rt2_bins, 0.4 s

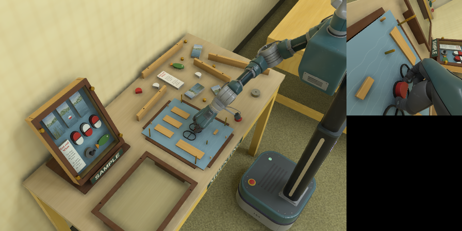R 389 364 24, 39 2 -92, -2 100 1, 22, tips 14 22 124, 14 71 125, 6 45 62, -10 43 56, -22 42 51. Base. Camera -159 1197 1326, 41 -48 -77, -76 -65 0

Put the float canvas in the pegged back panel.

0 132 107 153 128 133 121 137 129 114 128 128 141 128 128 127 135 128 126 134 128 127 133 128 128 128
